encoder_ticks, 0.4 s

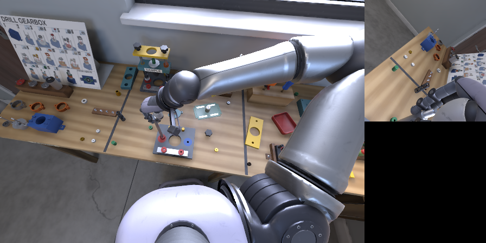R joints 124 38 66 133 90 37 -151, 343 62 198, 1 1 -100, 36 93 1, 3, tips 13 31 104, 20 45 106, 5 48 105, -9 35 50. Torso joints 814. Base. Head -6 63. Camera 114 -8 617, 45 -4 -89, -10 -99 0
3460,2480,2794,3563,3078,2464,328,3,13,31,104,20,45,106,5,48,105,-9,35,50,814,0,0,2048,1983,2764

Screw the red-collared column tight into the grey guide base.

3458,2477,2793,3560,3075,2462,329,0,13,39,101,19,41,104,5,42,103,-9,36,47,814,0,0,2048,1984,2762
